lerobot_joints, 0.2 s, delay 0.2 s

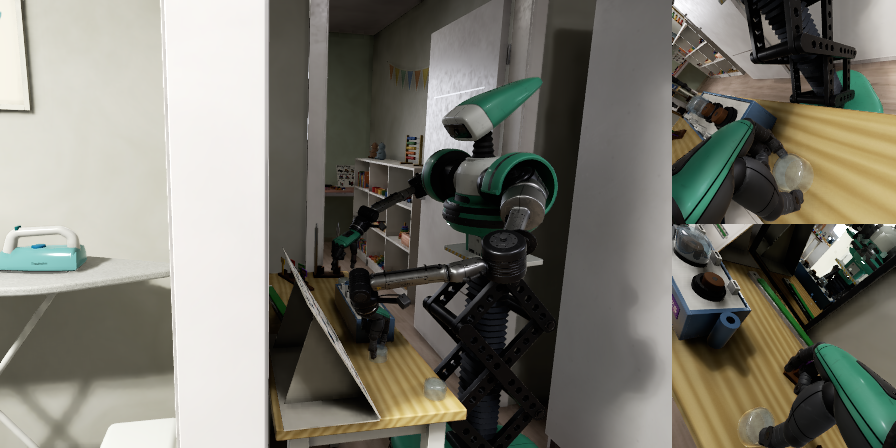R joints -48 74 25 129 52 -34 13, 385 -305 87, 11 -1 -99, 90 44 9, 53, tips 15 0 124, 15 93 125, 6 43 74, -10 40 66, -21 39 60. L joints 55 47 -63 71 101 -91 -112, 439 257 27, 0 0 -100, 63 77 0, 28, tips 15 -16 124, 16 -73 125, 6 -45 62, -10 -43 56, -22 -42 51. Torso joints 290. Base. Camera 826 1310 549, -24 -95 -18, -97 24 3
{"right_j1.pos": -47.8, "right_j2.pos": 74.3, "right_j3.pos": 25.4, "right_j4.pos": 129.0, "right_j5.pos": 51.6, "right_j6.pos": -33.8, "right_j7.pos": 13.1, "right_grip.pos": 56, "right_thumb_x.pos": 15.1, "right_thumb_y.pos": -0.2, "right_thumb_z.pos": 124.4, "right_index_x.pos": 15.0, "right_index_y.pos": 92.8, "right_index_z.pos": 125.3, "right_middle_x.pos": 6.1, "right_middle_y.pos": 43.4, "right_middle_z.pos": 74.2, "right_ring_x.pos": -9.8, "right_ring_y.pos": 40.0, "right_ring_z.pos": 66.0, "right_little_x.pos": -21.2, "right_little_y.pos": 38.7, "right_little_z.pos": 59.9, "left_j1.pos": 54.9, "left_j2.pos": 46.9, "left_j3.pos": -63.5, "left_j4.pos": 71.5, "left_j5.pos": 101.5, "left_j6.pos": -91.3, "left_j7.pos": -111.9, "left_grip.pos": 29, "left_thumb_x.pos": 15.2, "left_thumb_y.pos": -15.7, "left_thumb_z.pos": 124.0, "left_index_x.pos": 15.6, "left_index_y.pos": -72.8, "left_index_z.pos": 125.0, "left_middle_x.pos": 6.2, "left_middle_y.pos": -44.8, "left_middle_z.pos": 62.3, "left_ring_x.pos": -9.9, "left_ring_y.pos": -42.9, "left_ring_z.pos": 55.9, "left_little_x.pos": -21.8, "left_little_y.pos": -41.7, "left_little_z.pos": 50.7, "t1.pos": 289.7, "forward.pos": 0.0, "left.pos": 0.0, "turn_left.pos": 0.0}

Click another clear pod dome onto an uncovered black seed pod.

{"right_j1.pos": -47.5, "right_j2.pos": 74.8, "right_j3.pos": 22.5, "right_j4.pos": 124.3, "right_j5.pos": 54.3, "right_j6.pos": -34.6, "right_j7.pos": 15.0, "right_grip.pos": 56, "right_thumb_x.pos": 15.1, "right_thumb_y.pos": 0.6, "right_thumb_z.pos": 124.4, "right_index_x.pos": 15.0, "right_index_y.pos": 93.0, "right_index_z.pos": 125.3, "right_middle_x.pos": 6.1, "right_middle_y.pos": 43.5, "right_middle_z.pos": 73.8, "right_ring_x.pos": -9.8, "right_ring_y.pos": 40.1, "right_ring_z.pos": 65.7, "right_little_x.pos": -20.9, "right_little_y.pos": 38.7, "right_little_z.pos": 59.9, "left_j1.pos": 54.9, "left_j2.pos": 47.0, "left_j3.pos": -63.4, "left_j4.pos": 71.6, "left_j5.pos": 101.5, "left_j6.pos": -91.3, "left_j7.pos": -111.9, "left_grip.pos": 13, "left_thumb_x.pos": 17.2, "left_thumb_y.pos": -32.7, "left_thumb_z.pos": 121.0, "left_index_x.pos": 17.4, "left_index_y.pos": -56.0, "left_index_z.pos": 121.0, "left_middle_x.pos": 6.2, "left_middle_y.pos": -44.4, "left_middle_z.pos": 62.6, "left_ring_x.pos": -10.0, "left_ring_y.pos": -43.1, "left_ring_z.pos": 55.8, "left_little_x.pos": -21.2, "left_little_y.pos": -40.9, "left_little_z.pos": 51.4, "t1.pos": 289.6, "forward.pos": 0.0, "left.pos": -0.1, "turn_left.pos": 0.0}
